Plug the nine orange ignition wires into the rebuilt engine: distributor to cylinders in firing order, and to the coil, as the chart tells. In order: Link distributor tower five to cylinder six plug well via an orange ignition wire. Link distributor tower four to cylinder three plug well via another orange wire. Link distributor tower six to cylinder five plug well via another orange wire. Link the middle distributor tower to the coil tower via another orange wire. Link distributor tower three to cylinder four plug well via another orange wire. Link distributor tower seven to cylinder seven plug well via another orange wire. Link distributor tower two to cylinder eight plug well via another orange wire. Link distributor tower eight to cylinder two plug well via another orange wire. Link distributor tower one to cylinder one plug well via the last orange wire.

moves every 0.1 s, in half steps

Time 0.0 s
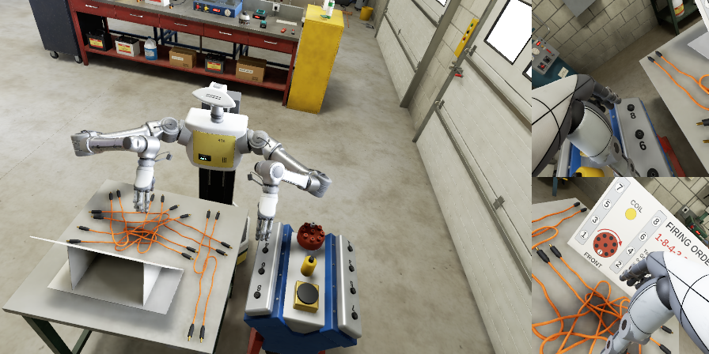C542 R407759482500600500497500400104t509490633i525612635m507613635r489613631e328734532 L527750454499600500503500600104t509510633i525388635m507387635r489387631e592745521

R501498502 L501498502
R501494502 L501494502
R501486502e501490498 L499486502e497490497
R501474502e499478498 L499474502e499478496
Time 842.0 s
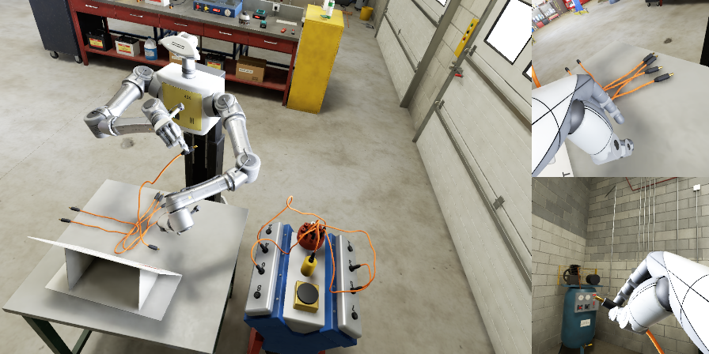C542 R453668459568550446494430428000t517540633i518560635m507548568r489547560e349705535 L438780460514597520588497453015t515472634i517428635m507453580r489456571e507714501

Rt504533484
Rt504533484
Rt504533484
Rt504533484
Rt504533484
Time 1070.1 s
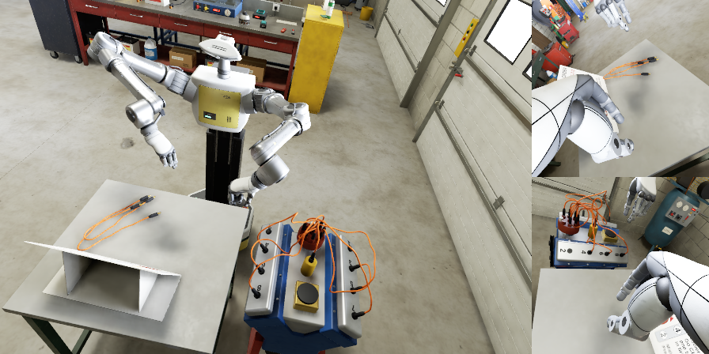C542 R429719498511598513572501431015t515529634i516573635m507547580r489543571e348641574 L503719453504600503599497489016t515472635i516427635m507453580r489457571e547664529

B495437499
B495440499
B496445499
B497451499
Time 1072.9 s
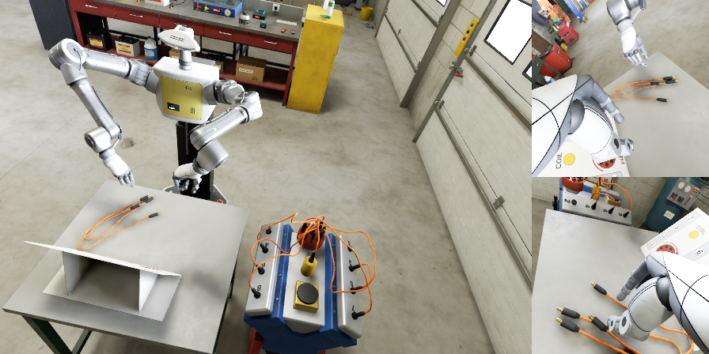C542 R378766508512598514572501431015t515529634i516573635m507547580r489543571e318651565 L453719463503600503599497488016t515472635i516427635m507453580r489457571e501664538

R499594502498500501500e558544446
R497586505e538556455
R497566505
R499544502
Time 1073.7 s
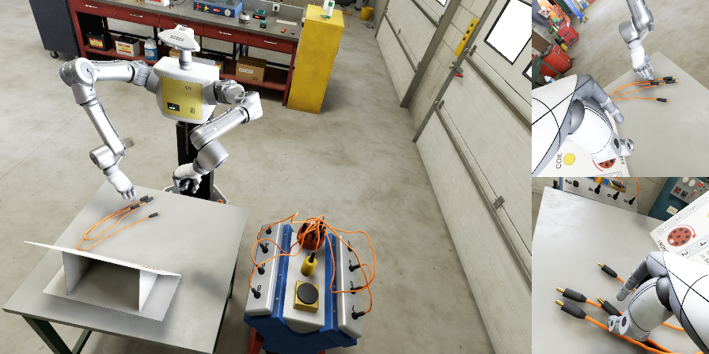C542 R377787508511598513572501431015t515529634i516573635m507547580r489543571e329661555 L453719463503600503599497488016t515472635i516427635m507453580r489457571e501664538

R504502509
R506508517e507508494
R514516529e518508491
R519524541500502500500e529510486
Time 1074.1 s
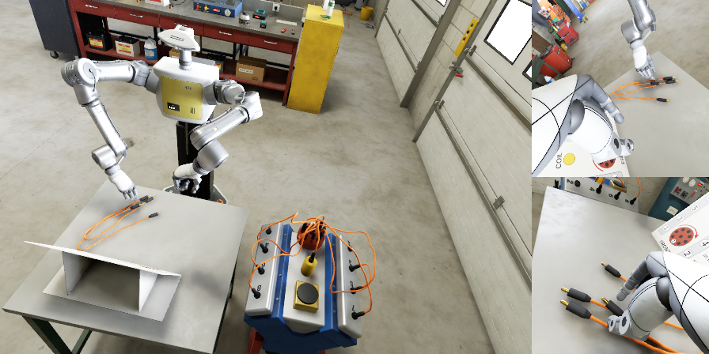C542 R379789511511598513572501431015t515529634i516573635m507547580r489543571e332661554 L453719463503600503599497488016t515472635i516427635m507453580r489457571e501664538

R522528546e535512485
R522530544500502500500e535518483
R517532535e531524484
R510532524
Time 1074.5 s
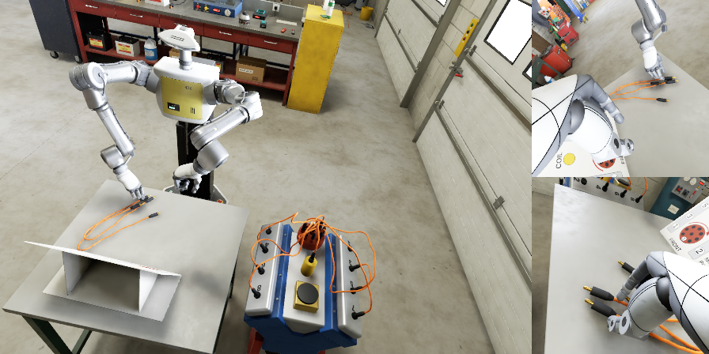C542 R383795519512598513571501430015t515529634i516573635m507547580r489543571e340663551 L453719463503600503599497488016t515472635i516427635m507453580r489457571e501664538

R506528515
R504520509
R503512503
R501508504i500501501
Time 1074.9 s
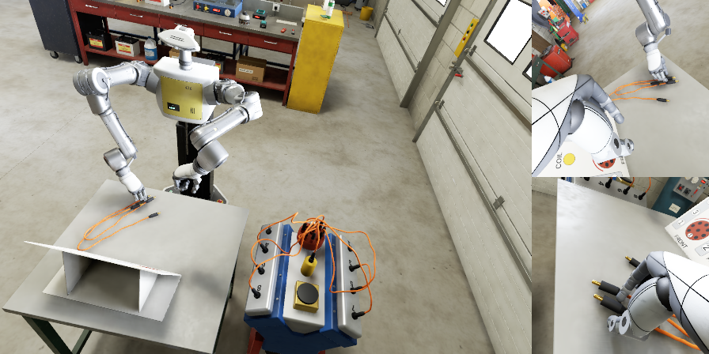C542 R384800521512598513571501429014t515529634i516571635m507547580r489543571e343667549 L453719463503600503599497488016t515472635i516427635m507453580r489457571e501664538

Ri500502501
R501502502
hold
hold
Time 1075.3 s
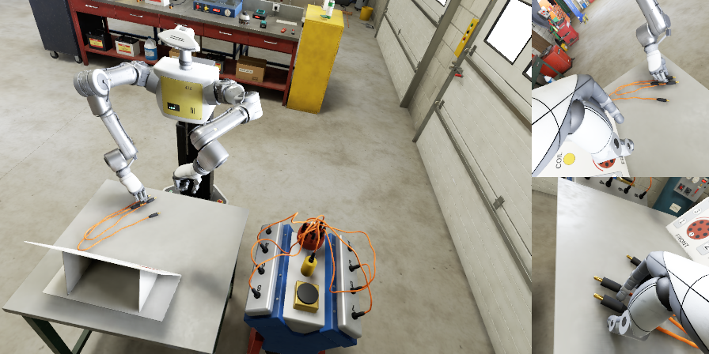C542 R384801521512598513571501430015t515529634i516573636m507547580r489543571e343668549 L453719463503600503599497488016t515472635i516427635m507453580r489457571e501664538

Ri500497500
Rt500504501i500494500
hold
Rt501504500i501494500
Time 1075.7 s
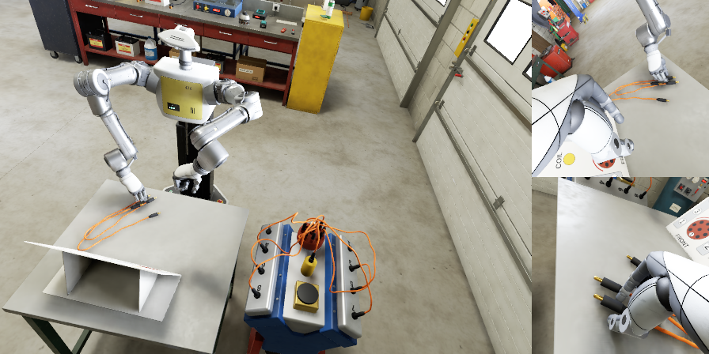C542 R384801521512598513571501430012t515530634i516569636m507547580r489543571e343667549 L453719463503600503599497488016t515472635i516427635m507453580r489457571e501664538

Rt501506500i501494500
Rt501506500i501494500
Ri501493500
Rt500506498i501491497
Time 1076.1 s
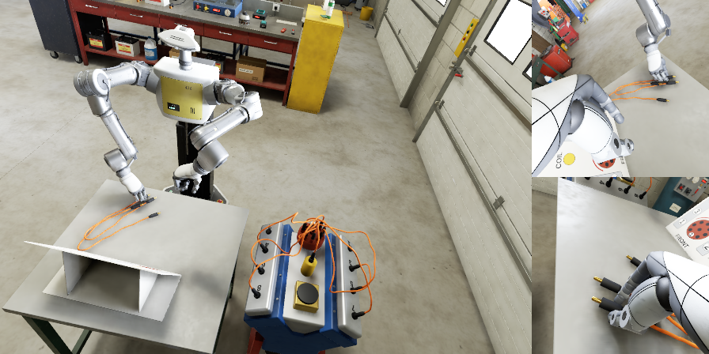C542 R384800521512598513571501430004t516536635i517564637m507547580r489543571e343667549 L453719463503600503599497488016t515472635i516427635m507453580r489457571e501664538

Rt502520493i504479491m500500497r500501498
Rt504532485i506468483r500500497
Rt504536483i506467482m500500496r500500497
Rt504536483i504467482m500500497r500500497
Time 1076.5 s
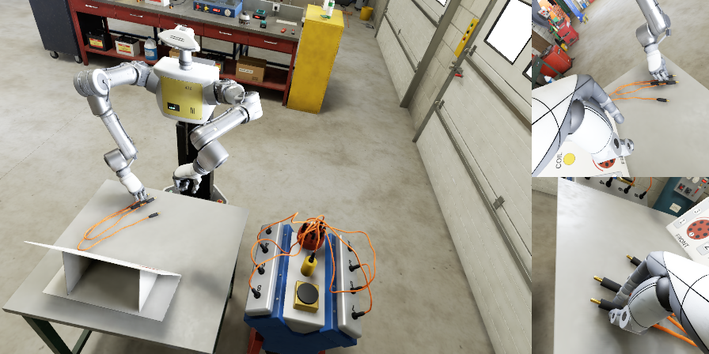C542 R384801521512598513571501430000t517539634i518560635m507547577r489543568e343667549 L453719463503600503599497488016t515472635i516427635m507453580r489457571e501664538

Rt504534484m500500497r500500497
Rt504533484i506468482m500500497r500500497
R500498500t504533484m500500497r500501497
R502498499t504533484m500500497r500501497
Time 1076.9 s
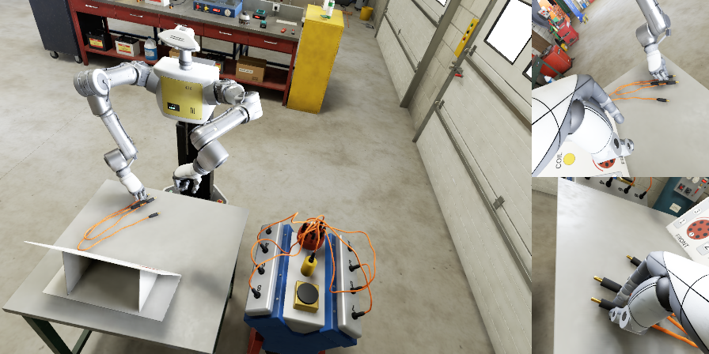C542 R384801521512598513571501430000t517539634i518559635m507547573r489544565e343667549 L453719463503600503599497488016t515472635i516427635m507453580r489457571e501664538

R504498499t504533484m500500497r500501497
R502498499t504533484m500500497r500501497
R502498499t504533484m500500497
R501494502t504533484m500501498r500501499
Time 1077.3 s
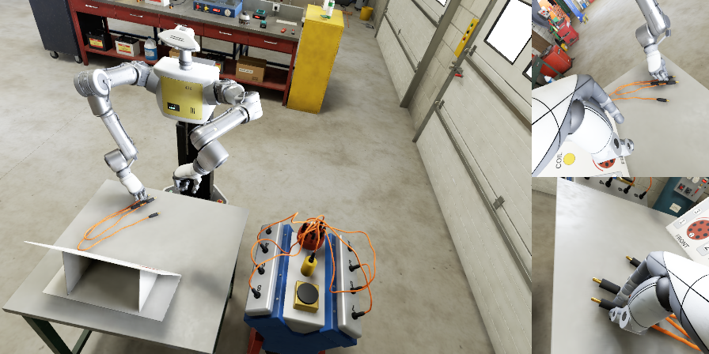C542 R385801520512598513571501430000t517539634i518559635m507547570r489545561e343668549 L453719463503600503599497488016t515472635i516427635m507453580r489457571e501664538

R499486502t504533484m500501498r500502499
R499470502t504533484m500501499
R501460502t504533484
R501462502t504533484
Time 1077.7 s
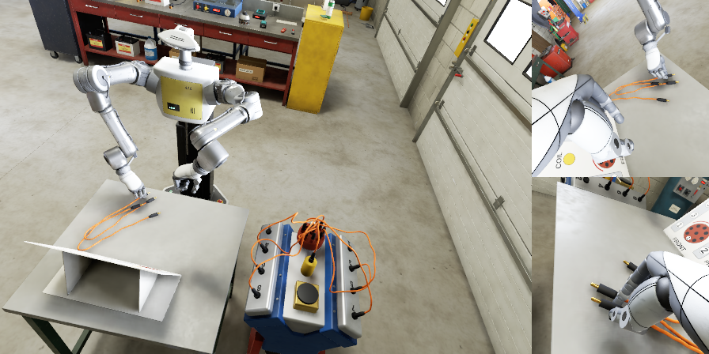C542 R385795520512598513571501430000t517539634i518559635m507548568r489547560e343663550 L453719463503600503599497488016t515472635i516427635m507453580r489457571e501664538

R499472504t504533484
R499484502t504533484
Rt504533484
Rt504533484
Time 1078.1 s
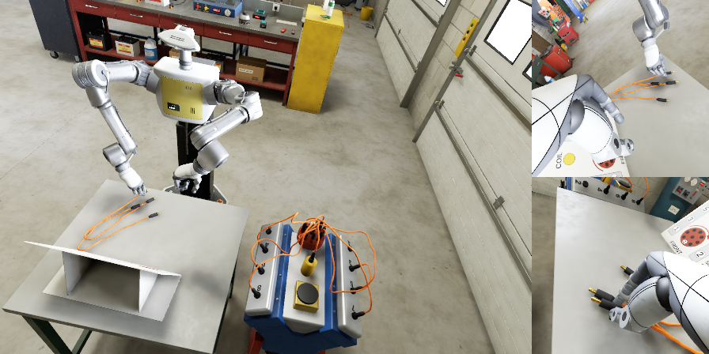C542 R385792520512598513571501430000t517539634i518559635m507548568r489547560e342660552 L453719463503600503599497488016t515472635i516427635m507453580r489457571e501664538

Rt504533484
Rt504533484
Rt504533484
Rt504533484
Rt504533484
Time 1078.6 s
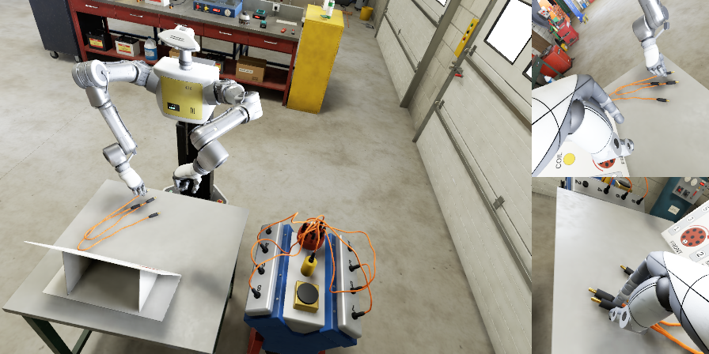C542 R385792520512598513571501430000t517539634i518559635m507548568r489547560e342660552 L453719463503600503599497488016t515472635i516427635m507453580r489457571e501664538

Rt504533484
Rt504533484
R499498502t504533484
Rt504533484
Rt504533484
R501496502496496499500t504533484
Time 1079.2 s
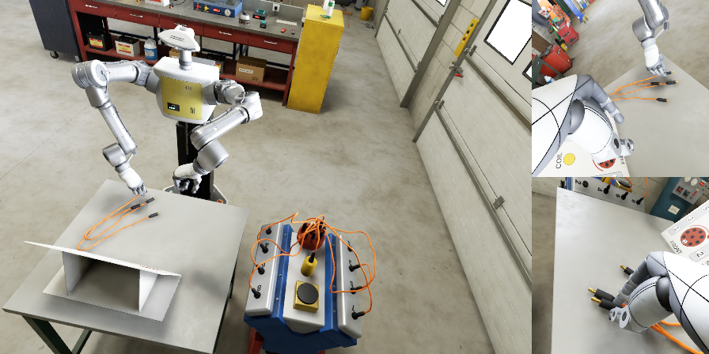C542 R385792520512598513571501430000t517539634i518559635m507548568r489547560e342660552 L453719463503600503599497488016t515472635i516427635m507453580r489457571e501664538

R501490502493490498500t504533484
R502484501491484496500t504533484
R502480501486478495500t504533484e441510511
R504476501482472494500t504533484e418520517
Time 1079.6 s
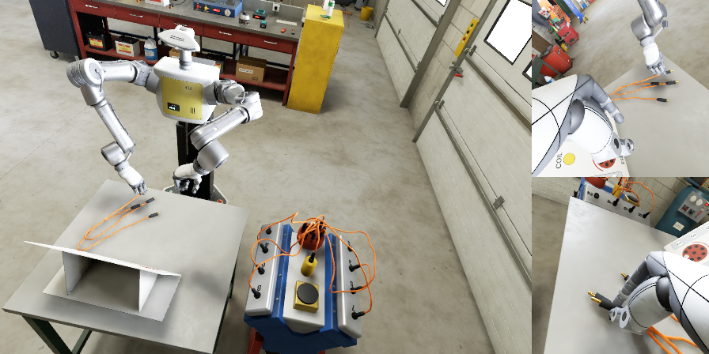C542 R386789519513599506580494440000t517539634i518559635m507548568r489547560e336660553 L453719463503600503599497488016t515472635i516427635m507453580r489457571e501664538

R504470499480468495500t504533484e407526522
R503468497480466495500t504533484e413526525
R505470497478466493500t504533484e421532523
R506472498477466491500t504533484e412544527
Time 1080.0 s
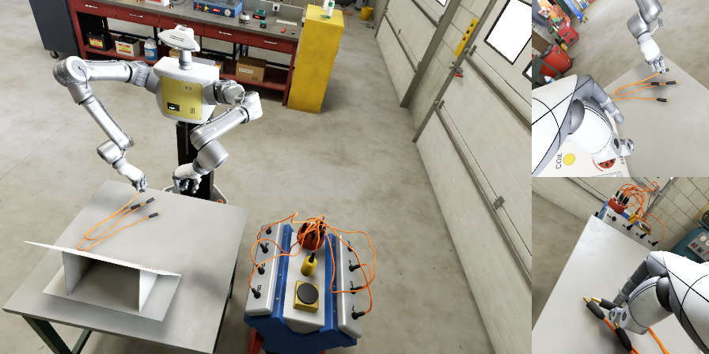C542 R387783518516599495591483463000t517539634i518559635m507548568r489547560e321663557 L453719463503600503599497488016t515472635i516427635m507453580r489457571e501664538

R508470500479468491500t504533484e397564535
R506470498478468493500t504533484e402570538
R503470497476468494500t504533484e452532521
R505472503475468492500t504533484e502496499
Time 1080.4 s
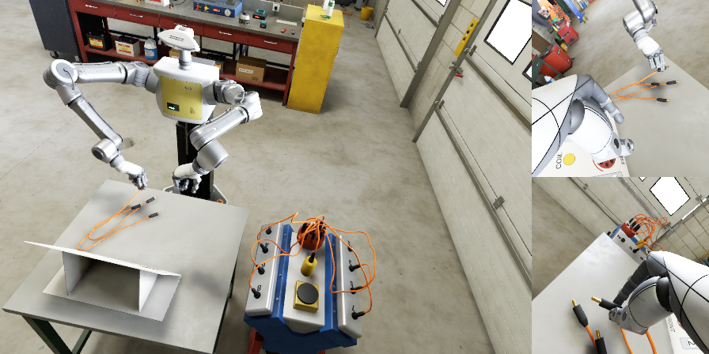C542 R388777516523596483596475489000t517539634i518559635m507549568r489547560e305671564 L452719463504600503599497488016t515472635i516427635m507453580r489457571e501664538

R510472506477468491500t504533484
R509472502477468491500t505533484
R508474500478468493500t505533484
R504474499476468494500t505533484
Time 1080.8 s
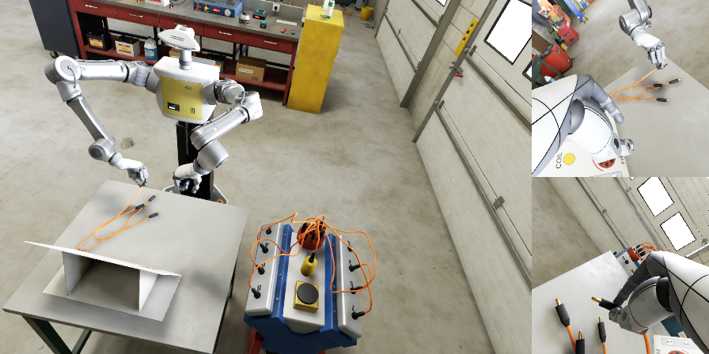C542 R390771515532591474594471515000t517539634i518559635m507549568r489547560e309666563 L453719463503600503599497488016t515472635i516427635m507453580r489457571e501664538

R503472497476470494500t505533484
R503472497476470494500t505533484
R505472497476470494500t505533484
R505472497474468494500t505533484e516496492
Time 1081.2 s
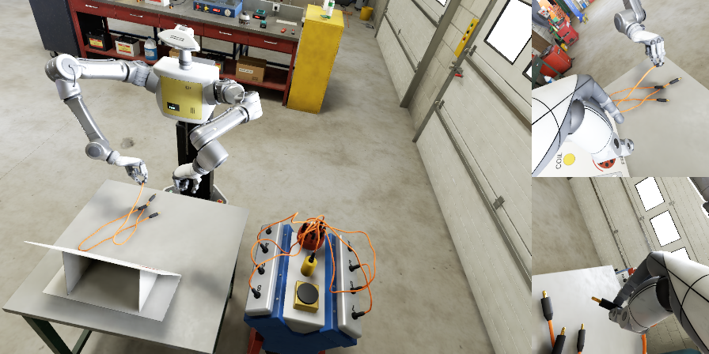C542 R391765514543584466587472541000t517539634i518559635m507549568r489547560e310664563 L453719463503600503599497488016t515472635i516427635m507453580r489457571e501664538

R505472497474468494500t505534484i506468483e514496492
R505472497474470494500t505534484e513498493
R506472498474472494500t505534484e511500493
R504472499473472492500t505533484e509504494
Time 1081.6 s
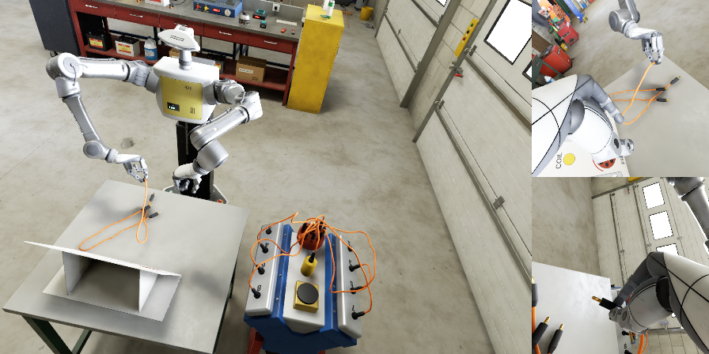C542 R393759513554574461574479563000t517539634i518560635m507548568r489547560e312662563 L453719463503600503599497488016t515472635i516427635m507453580r489457571e501664538

R506472498473470492500t505533484i507468482
R506474498472470495500t505533484
R508472500472472495500t505533484
R506472500472472495500t505533484
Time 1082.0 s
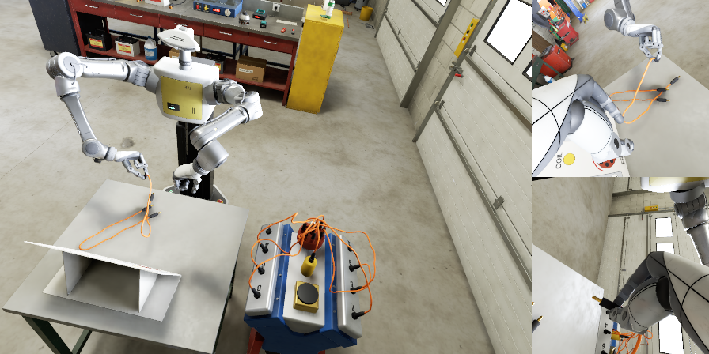C542 R394753512566564460559490580000t517539634i517559635m507548568r489547560e312662563 L453719463503600503599497488016t515472635i516427635m507453580r489457571e501664538

R506472498472472495500t505533484
R508472498472472495500t505533484
R508472498472472495500t505533484e514498492
R508472498472472497500t504533484
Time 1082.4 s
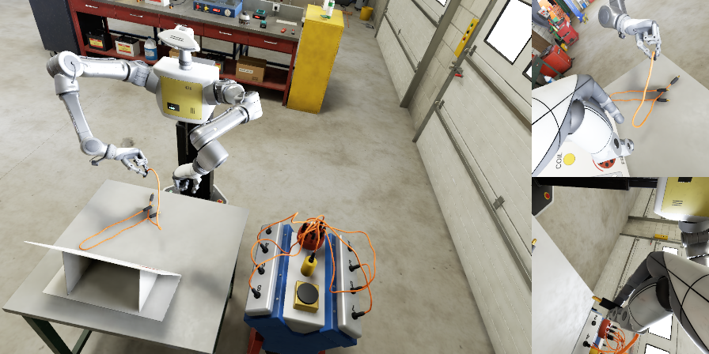C542 R396747511576553462541506591000t517539634i517559635m507548568r489547560e313661563 L453719463503600503599497488016t515472635i516427635m507453580r489457571e501664538

R508472500472472497500t504533484
R508472500472472495500t504533484
R508472498470472495500t504533484
R508472498470472495500t504533484
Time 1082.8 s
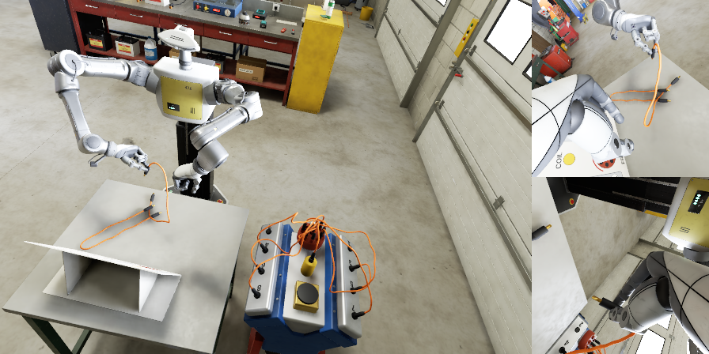C542 R398741511584543468522525594000t517539634i517559635m507548568r489547560e314659562 L453719463503600503599497488016t515472635i516427635m507453580r489457571e501664538

R508472498470474497500t504533484
R508472498470474497500t504533484e513494495
R508472498470474497500t504533484e515492494
R508472498470474497500t504533484e513496495
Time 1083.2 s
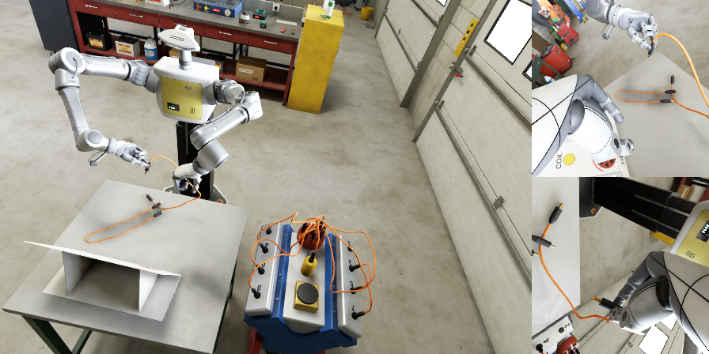C542 R400735510591535477506545589000t517539634i517559635m507548568r489547560e316657563 L453719463503600503599497488016t515472635i516427635m507453580r489457571e501664538

R510472497470474497500t504533484e512496497
R510470497468474498500t504533484e510496497
R508470498468474498500t504533484e510494497
R508470498468476498500t504533484e510494497
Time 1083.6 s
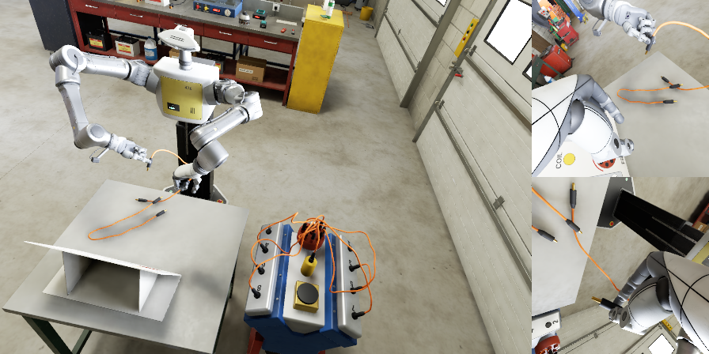C542 R402730510594530486492561579000t517539634i518559635m507548568r489547560e317655563 L453719463503600503599497488016t515472635i516427635m507453580r489457571e501664538

R510470497468476498500t504533484e510494497
R510470497469476500500t504533484e510492499
R506476500475482500500t504533484e510494497
R502488501487490499500t504533484
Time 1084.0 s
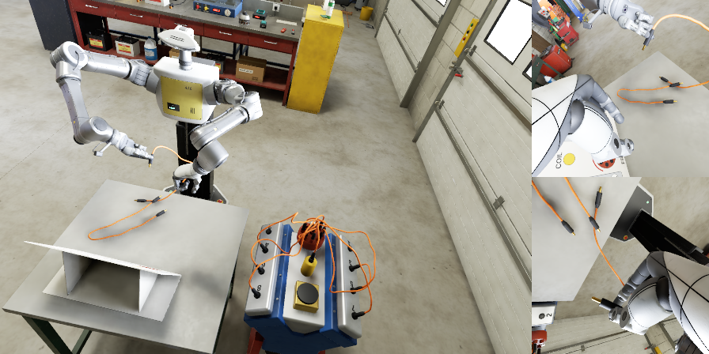C542 R404724509596527495481577561000t517539634i518559635m507548568r489547560e318652564 L453719463503600503599497488016t515472635i516427635m507453580r489457571e501664538

R499496502t504533484
Rt504533484
Rt504533484
Rt504533484
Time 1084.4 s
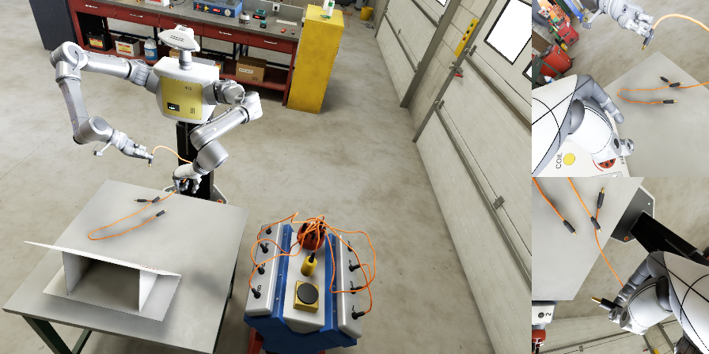C542 R404724509596527496481578560000t517539634i518559635m507548568r489547560e318652564 L453719463503600503599497488016t515472635i516427635m507453580r489457571e501664538

R503490503492494500500t504533484e498510494
R506478500477484500500t504533484e495512495
R508472498469478500500t504533484
R510470497467476500500t504533484
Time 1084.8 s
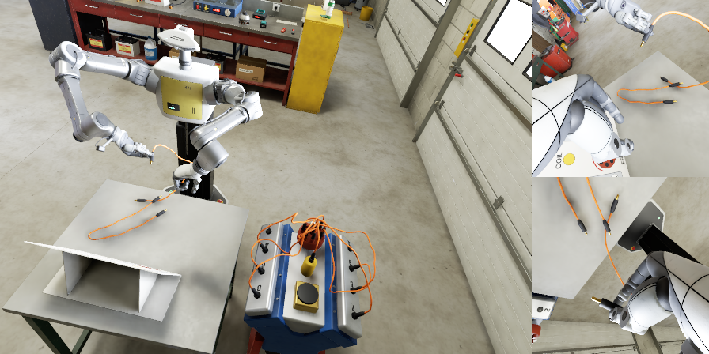C542 R405720509596526503475586545000t517539634i518559635m507548568r489547560e317652565 L453719463503600503599497488016t515472635i516427635m507453580r489457571e501664538

R510468497467478500500t504533484
R510468497467478500500t504533484
R510468497466478503500t504533484
R510468499466478503500t504533484
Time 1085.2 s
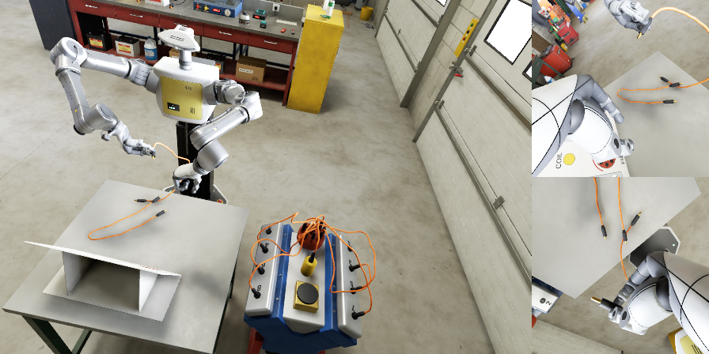C542 R408714508595529512469594518000t517539634i518559635m507548568r489547560e317649566 L453719463503600503599497488016t515472635i516427635m507453580r489457571e501664538

R510468499466480503500t504533484
R510468499466480503500t504533484e508484506
R510468497466480503500t503533484e508482508
R510468499466480503500t503533484
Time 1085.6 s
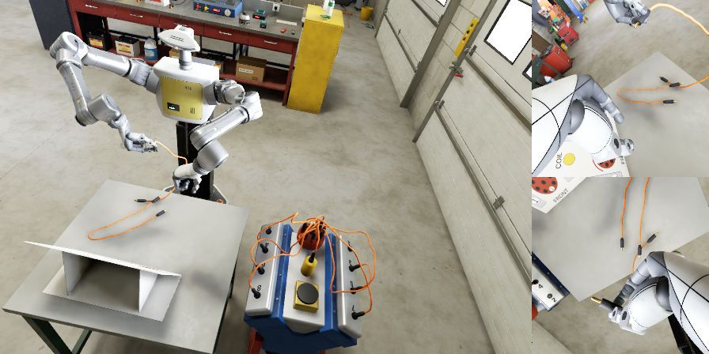C542 R410708508592534518467594489000t517539634i517559635m507548568r489547560e318645569 L453719463503600503599497488016t515472635i516427635m507453580r489457571e501664538

R508468500466482503500t503533484
R508466500466482505500t503533484
R508468500464482505500t503533484
R511468501464484505500t503533484
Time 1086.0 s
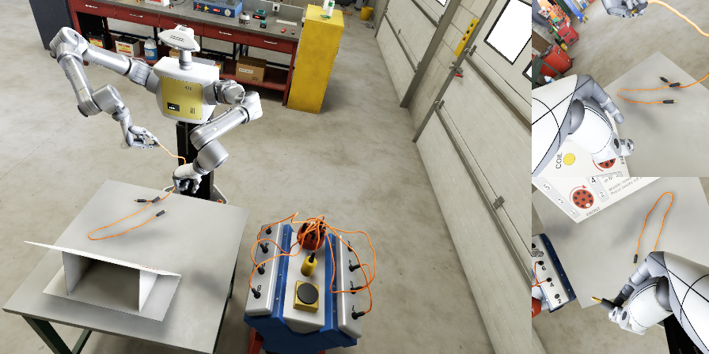C542 R412702507589542520468587461000t517539634i517559635m507548568r489547560e317641572 L453719463503600503599497488016t515472635i516427635m507453580r489457571e501664538

R511466501464484505500t503533484
R511468501464484505500t503533484e503482512
R510468499464484505500t503533484e504482514
R511468501462486506500t503533484
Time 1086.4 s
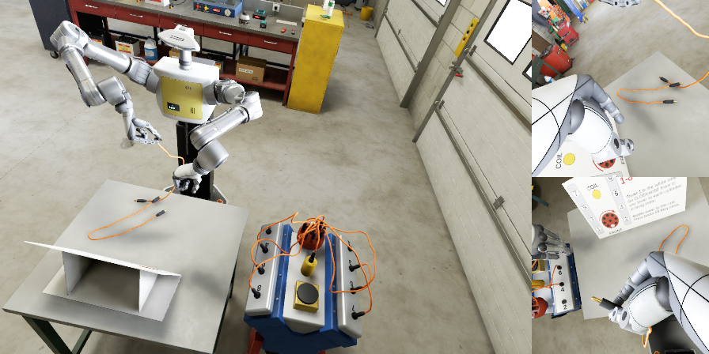C542 R414696507585550519471572437000t517539634i517559635m507548568r489547560e317637575 L453719463503600503599497488016t515472635i516427635m507453580r489457571e501664538

R509468502462486506500t503533484
R509466502462488506500t503533484
R509466504463488508500t503533484
R509466504463488508500t503533484
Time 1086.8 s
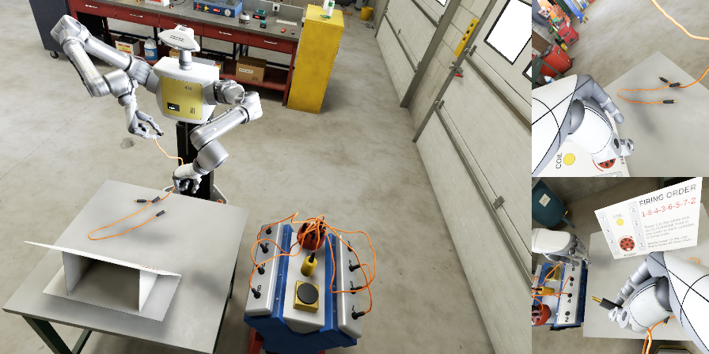C542 R416691506581557513475554419000t517539634i517559635m507548568r489547560e317633580 L453719463503600503599497488016t515472635i516427635m507453580r489457571e501664538

R511468503463488508500t503533484
R511468501462490506500t503533484
R509468504462490506500t503533484e511476520
R507470504463490508500t503533484
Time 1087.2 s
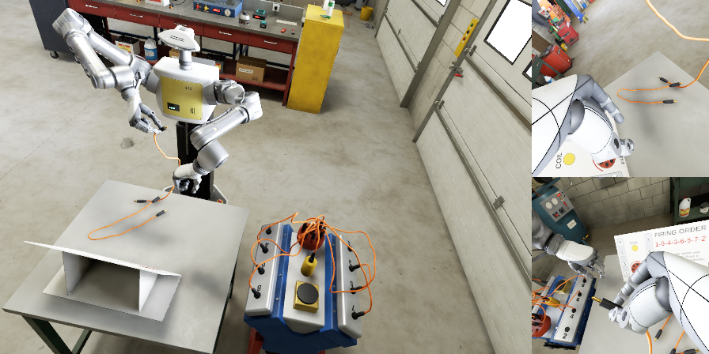C542 R418684506578563501481525405000t517539634i517559635m507548568r489547560e318628584 L453719463503600503599497488016t515472635i516427635m507453580r489457571e501664538

R510470506461492508500t503533484
R511470503461494508500t503533484
R511468503461494508500t503533484i507467482
R511470503461494508500t503533484
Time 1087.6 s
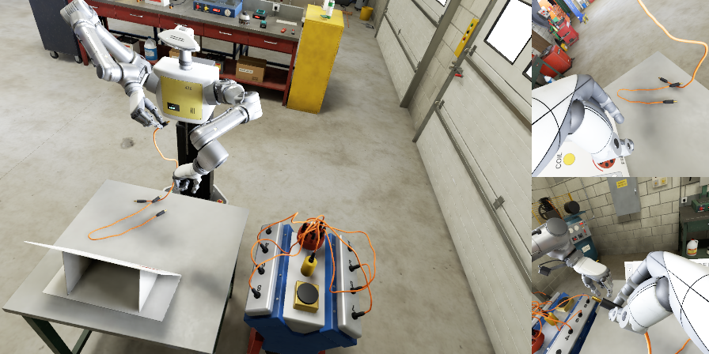C542 R420678505575565487486497401000t517539634i518559635m507548568r489547560e324619592 L453719463503600503599497488016t515472635i516427635m507453580r489457571e501664538

R512472505461496508500t503533484
R513472509463496508500t503533484e615434555
R513468509463496508500t503533484e563468529
R505470503463500508500t503533484e513496503
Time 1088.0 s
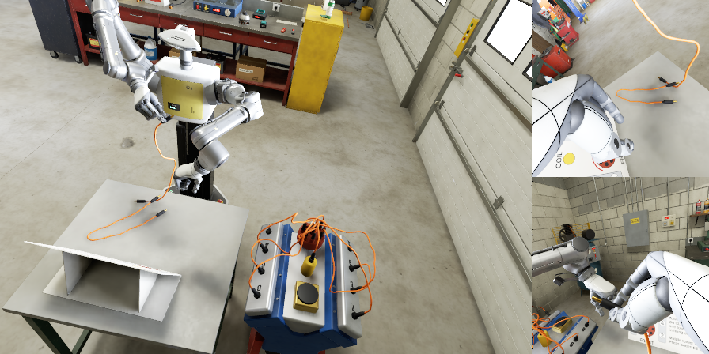C542 R423672506572564472490469405000t517539634i518559635m507548568r489547560e343607603 L454718464503600503599497488016t515472635i516427635m507453580r489457571e501664538

R499474498460500506500t503533484e497504490
R499476498460500506500t503533484e499506488
R505474503462500506500t503533484e505506486
R510470506464500505500t503533484e507506486
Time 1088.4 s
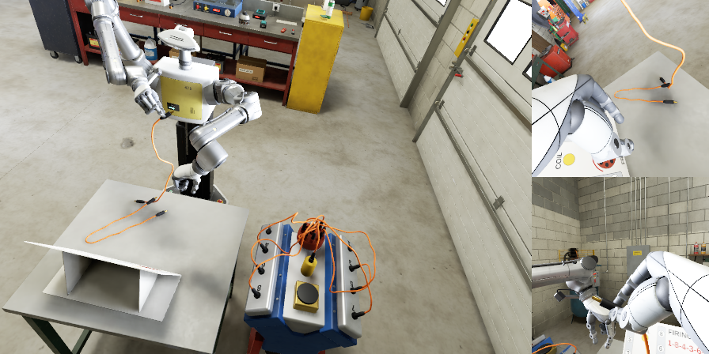C542 R423666504569557455492444417000t517539634i518559635m507548568r489547560e343606603 L452719463503600503599497488016t515472635i516427635m507453580r489457571e501664538

R512464505468500504500t503533484e498506486
R509460504474500503500t502533484e486510487
R502452501482500503500t502533484e473510491
R497446503490500501500t502533484e471506501
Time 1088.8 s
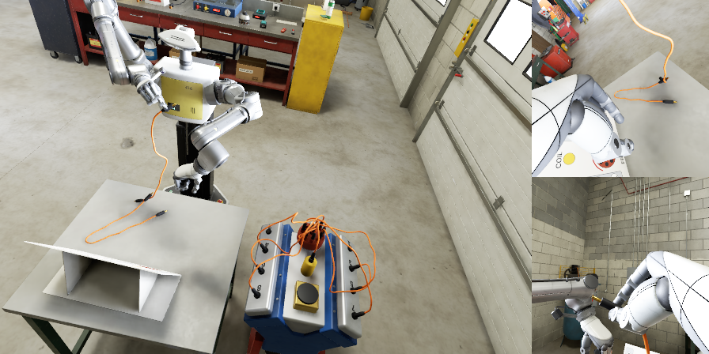C542 R425657504567551446494431427000t517539634i518559635m507548568r489547560e341607603 L453719463503600503599497488016t515472635i516427635m507453580r489457571e501664538

R497440503t502533484e478500510
R499436504t502533484e486498516
R502434506t502533484e488496516
R500436506t502533484e489496515
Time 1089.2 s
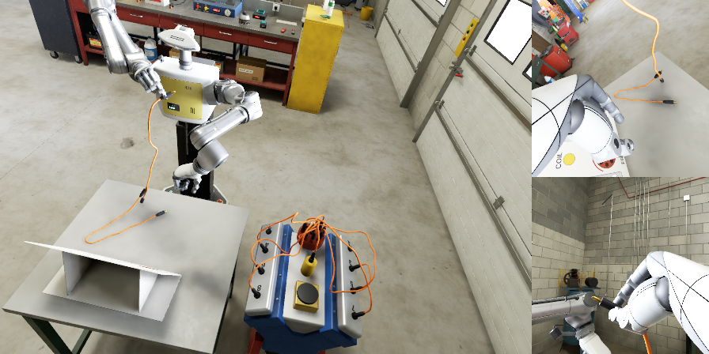C542 R425644504568550446494431428000t517539634i518559635m507548568r489547560e338606608 L453719463503600503599497488016t515472635i516427635m507453580r489457571e501664538

R497450503t502533484e492498508
R497474503t502533484e496502499
Rt502533484e498504492
Rt502533484
